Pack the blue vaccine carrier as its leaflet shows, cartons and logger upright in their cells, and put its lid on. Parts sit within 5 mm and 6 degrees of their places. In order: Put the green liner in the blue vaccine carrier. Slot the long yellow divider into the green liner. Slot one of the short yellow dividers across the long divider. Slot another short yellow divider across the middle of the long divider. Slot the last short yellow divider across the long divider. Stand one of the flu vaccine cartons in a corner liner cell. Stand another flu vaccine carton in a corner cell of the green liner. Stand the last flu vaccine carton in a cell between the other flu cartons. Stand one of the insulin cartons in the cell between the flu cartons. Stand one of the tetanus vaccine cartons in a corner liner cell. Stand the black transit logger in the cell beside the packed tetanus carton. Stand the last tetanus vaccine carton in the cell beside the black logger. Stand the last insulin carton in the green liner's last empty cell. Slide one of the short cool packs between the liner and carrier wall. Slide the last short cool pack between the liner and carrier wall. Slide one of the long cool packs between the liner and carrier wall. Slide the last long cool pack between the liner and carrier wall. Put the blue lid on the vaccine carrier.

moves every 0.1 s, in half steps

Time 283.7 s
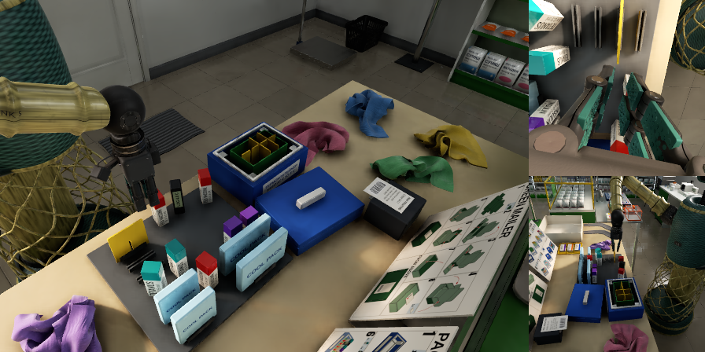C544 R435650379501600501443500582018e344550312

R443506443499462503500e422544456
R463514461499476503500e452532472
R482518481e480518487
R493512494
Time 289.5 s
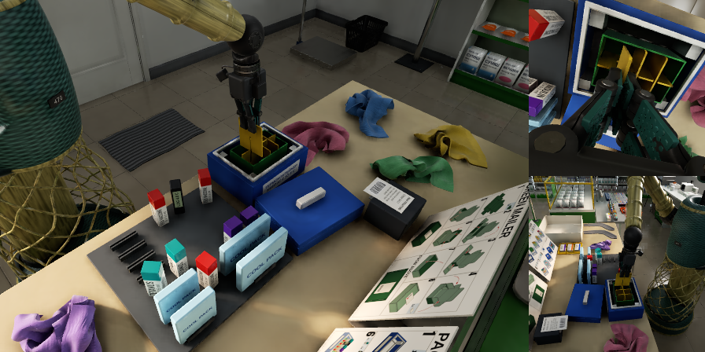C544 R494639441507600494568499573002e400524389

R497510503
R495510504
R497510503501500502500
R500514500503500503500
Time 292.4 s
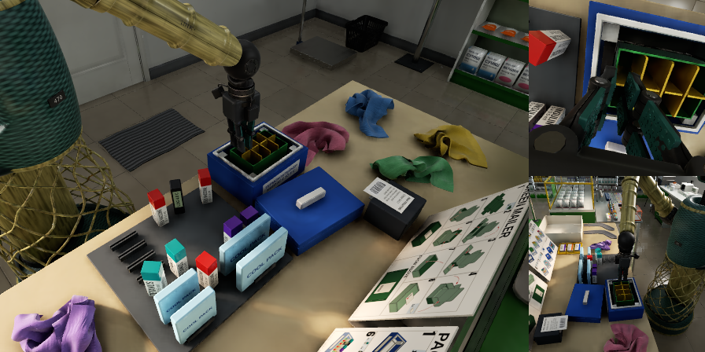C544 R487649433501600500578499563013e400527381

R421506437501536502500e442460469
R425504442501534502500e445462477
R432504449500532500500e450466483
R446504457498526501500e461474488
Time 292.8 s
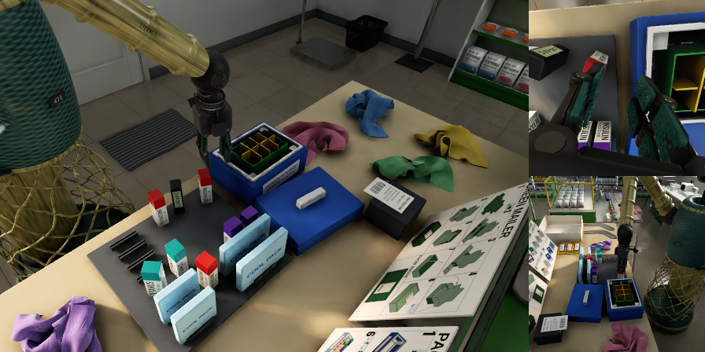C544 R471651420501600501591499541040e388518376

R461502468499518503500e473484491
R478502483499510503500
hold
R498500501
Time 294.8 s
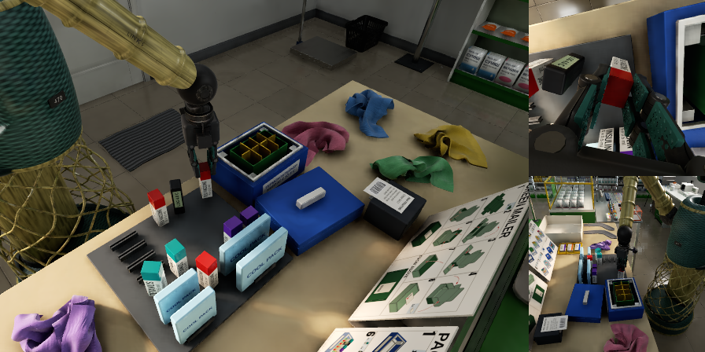C544 R466653416500600500595500532027e385516376

R512402508e459474488
R525402514500496500500e471480497
R548414524500482500500e496498500
R568434535500466500500e526518500
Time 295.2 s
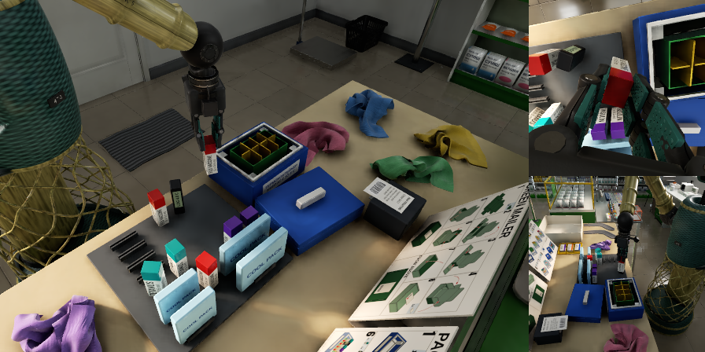C544 R471633419500600500593500538027e379512374

R584462544500456500500e555536508
R592486547500454500500e571546517
R588502547500456500500e575552520
R575508543500460500500e566548519
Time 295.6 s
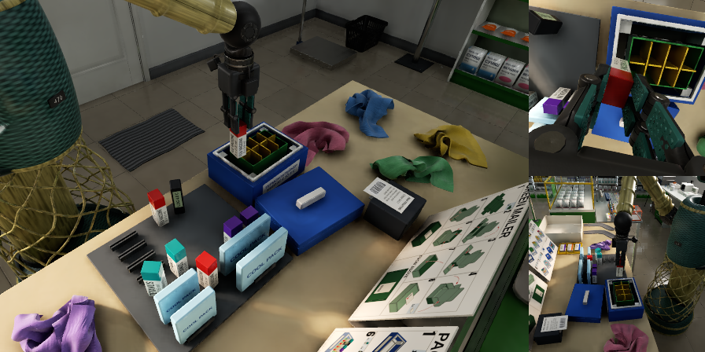C544 R489627428499600500576501565027e392521377

R550514529499476498500
R527518515
R511512506501498497500
hold
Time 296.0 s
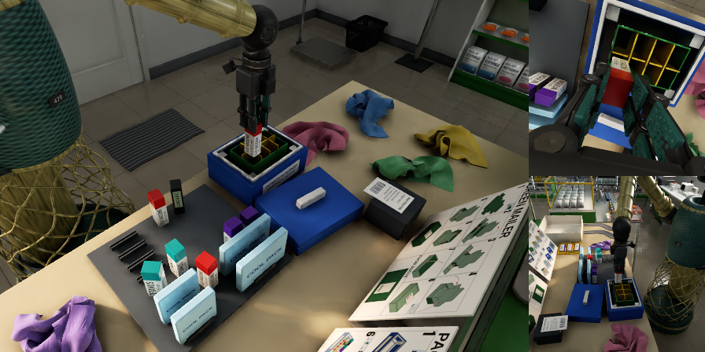C544 R497630432500600500569501573027e399526380

R500502500
hold
hold
hold
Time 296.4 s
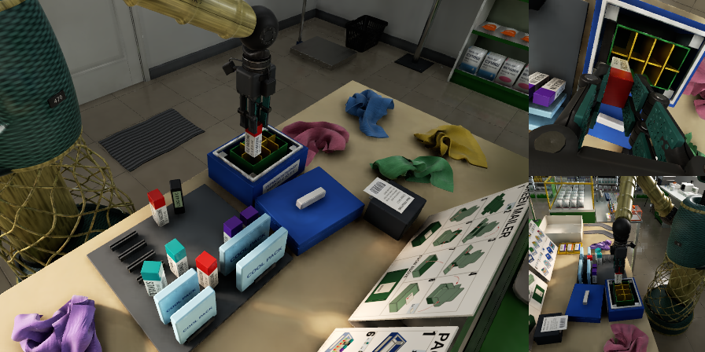C544 R497630432500600500568500573027e399526380

R498504501
R498508501
R499510498
R499512498
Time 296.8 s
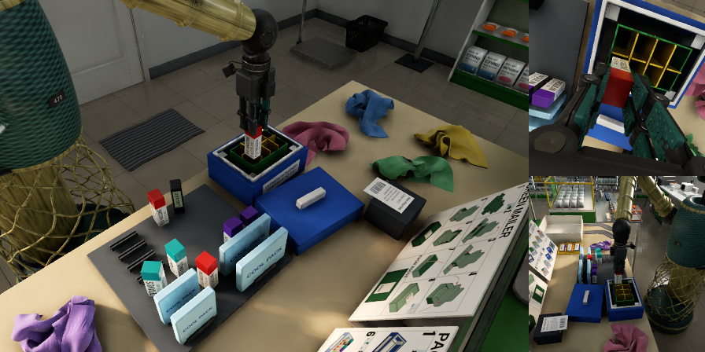C544 R497632432500600500568500573027e399527380

R498518501
R498526501
R500538500e514516499
R501548502e518522497
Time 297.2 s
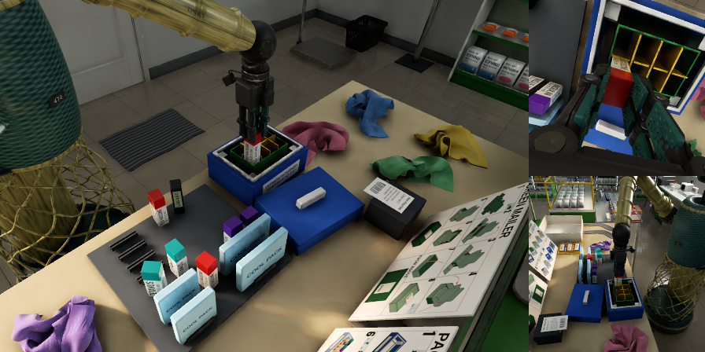C544 R496639432500600500568500573027e401529380

R501556502
R500560500
R500554500
R501546502
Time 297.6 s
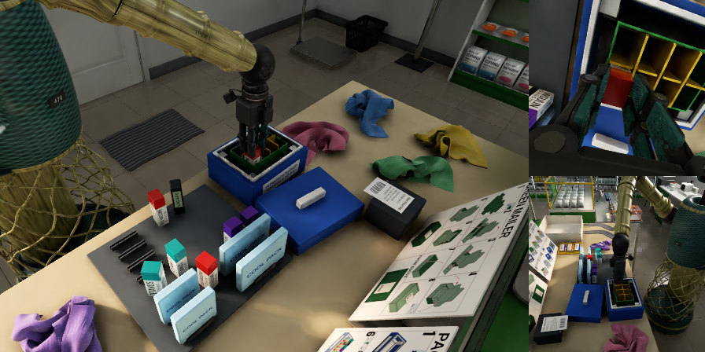C544 R497651432500600500568500573027e406533381

R498532501e513516499
R498520501
R500508500
hold
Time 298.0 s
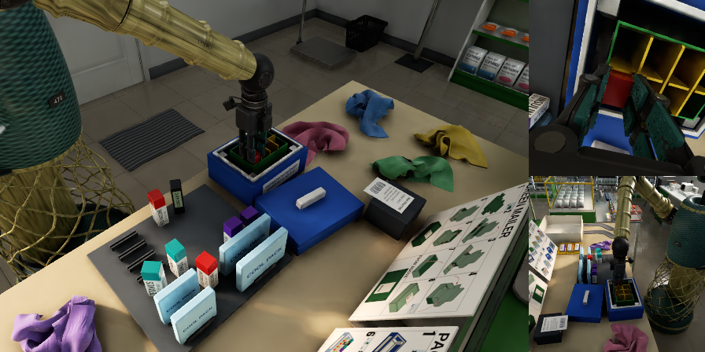C544 R497655432500600500568500573027e408536381

hold
hold
R500498500500500500510
R500498500500500500507
hold
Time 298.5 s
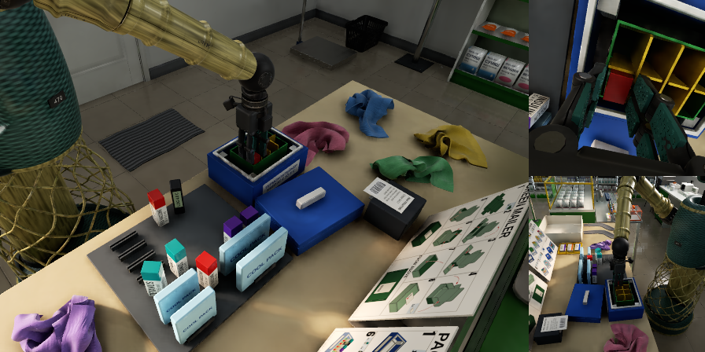C544 R497655432500600500568500573035e408536381

hold
R498488501
R496468500
R477458485500502500500
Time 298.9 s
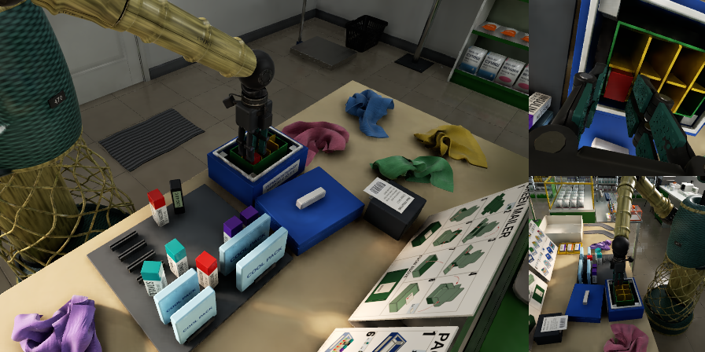C544 R496652432500600500568500573034e406534381

R445466466500504500500e451464464
R421482448500506500504e439460449
R410494441501506502500e434462449
R408498442501506502500e432464449
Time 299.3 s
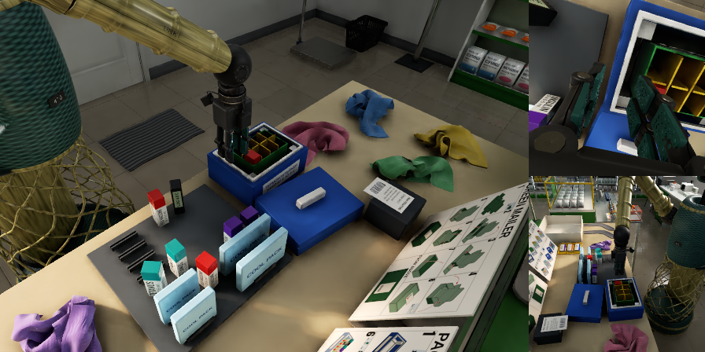C544 R482648422500600500571500570038e394526371

R409500444500506500500e431468452
R409500444498506501500e429472453
R407502440499506503500
R410500441501508502500
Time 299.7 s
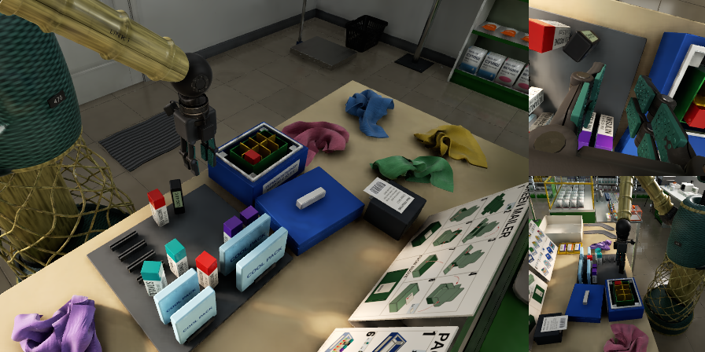C544 R462648410501600500574500567038e378519361

R408500442501508502500
R412502447499506503500e428484460
R420504450499506503500e435490461
R441510461e453494474
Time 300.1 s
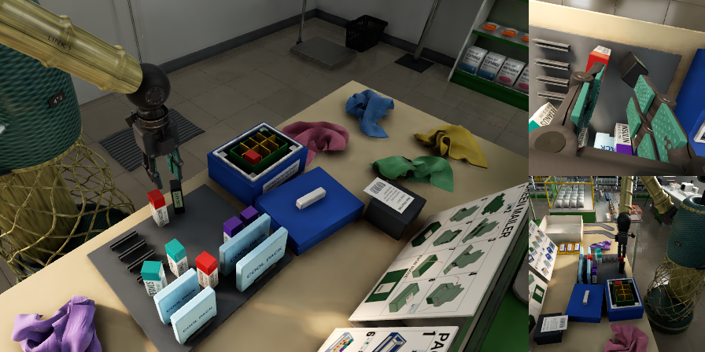C544 R443648398500600500577499563038e362515352

R465516477e480498487
R486516491e499502496
R497508497e503500501
Re503500501
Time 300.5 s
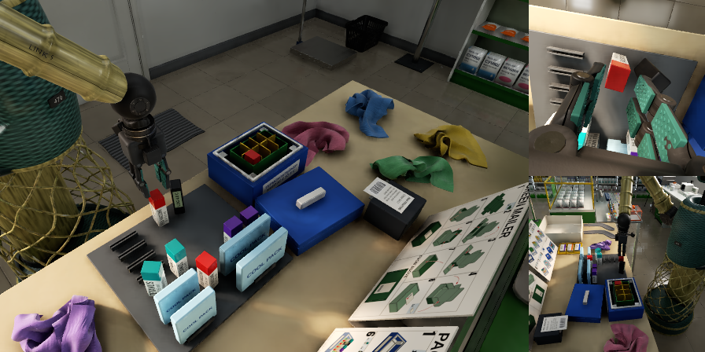C544 R438651395500600500578500563038e359515350

hold
hold
hold
hold
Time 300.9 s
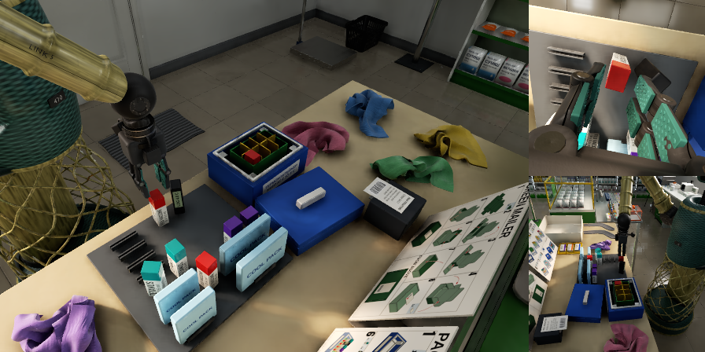C544 R438651395500600500578500563038e359515350

R499518503
R499536503500502500500
R501542502
R501536502e525512503
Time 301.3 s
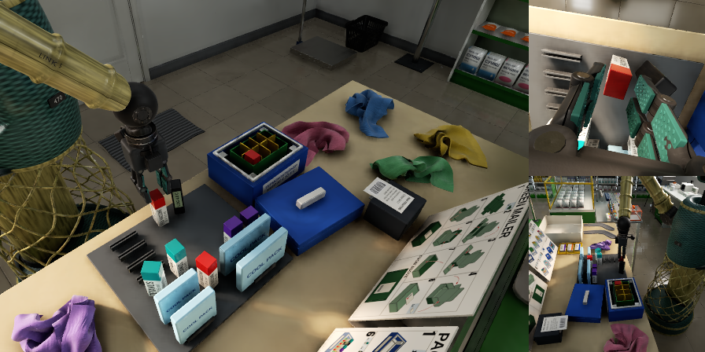C544 R438657395499600500578500562038e364516352

R499526503
R498516501
hold
hold
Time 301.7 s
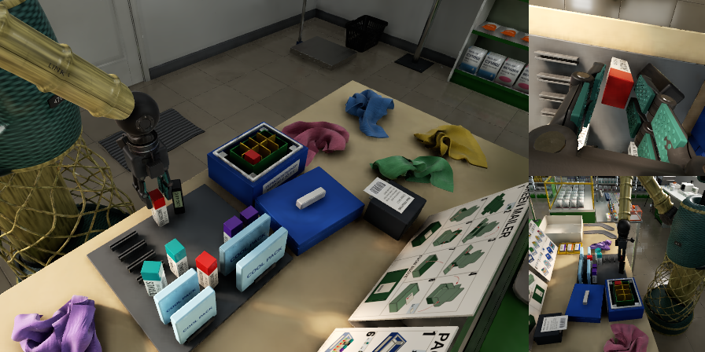C544 R438661395500600500578500562038e366518352

R500498500500500500482
hold
hold
hold
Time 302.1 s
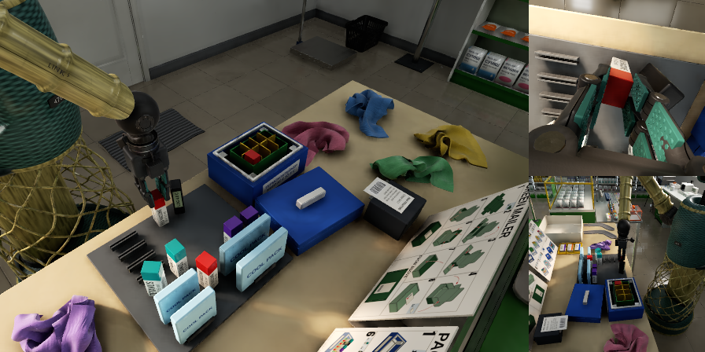C544 R438661395499600500578500562027e366518352

R499498503
R499484503
R500462500500500500504
R500436500e455486485
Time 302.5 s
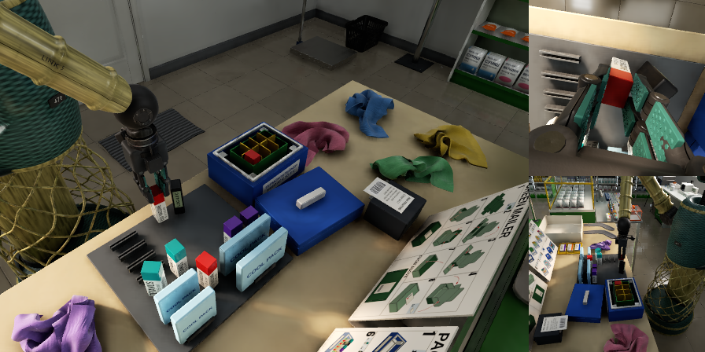C544 R438656395500600500578500562027e364516352

R500416500e442482484
R500404500e437480488
R503398503e441480493
R518404512e463482504
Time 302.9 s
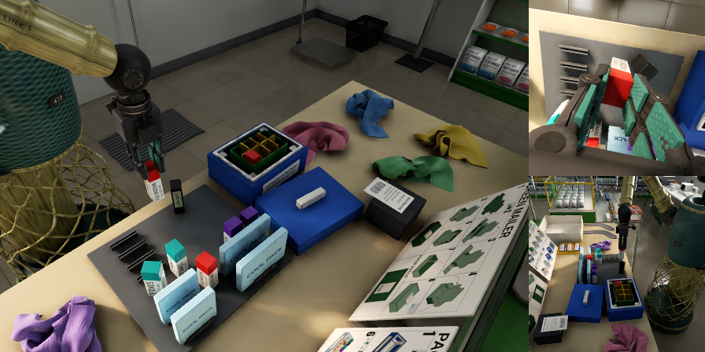C544 R439635396500600500578500562027e351512349

R534420525500498500500e491486516
R558452543500496500500e537492533
R579482557500496500500e572500545
R588500564498494501500e589508551
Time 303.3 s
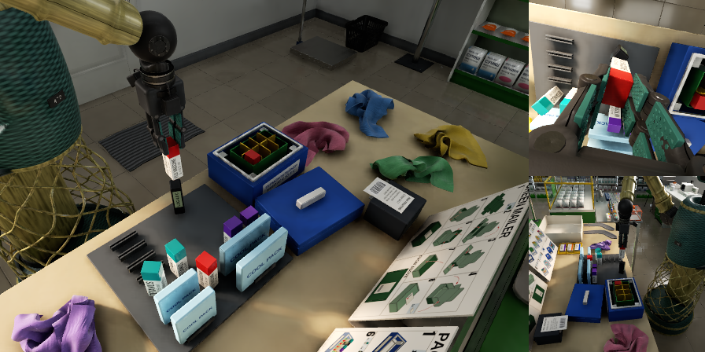C544 R452626405499600500577501564027e356510356

R587504567500494500500e586514549
R584502565e582516549
R584500564501496497500e578518551
R586502565501494497500e576520551
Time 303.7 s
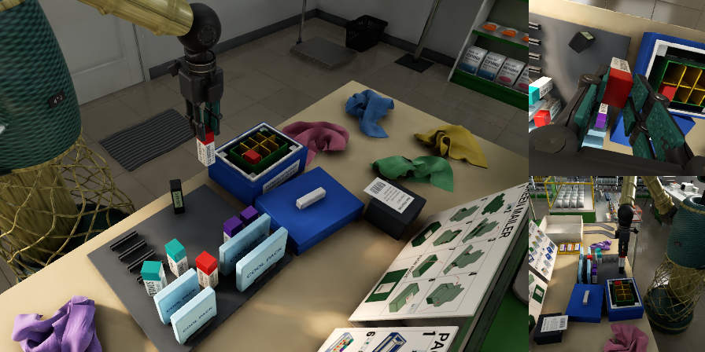C544 R470626419499600500574501567027e374513367

R586502565e575524552
R586502565499496498500e573528555
R586502565499494498500
R586502565501494497500
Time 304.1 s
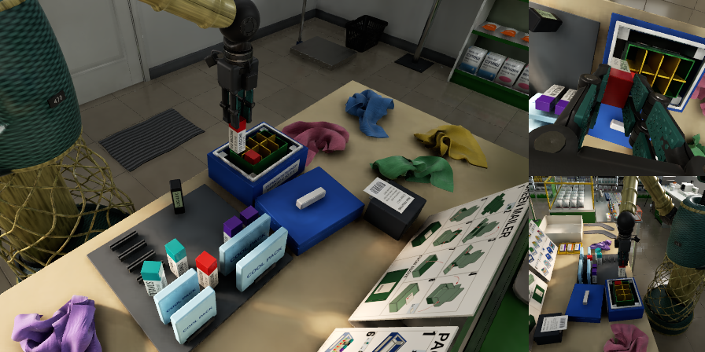C544 R489626432499600500572501570027e391519379

R586502565501496497500
R584502564499496498500e566542558
R584504564499496498500
R577508558501496497500
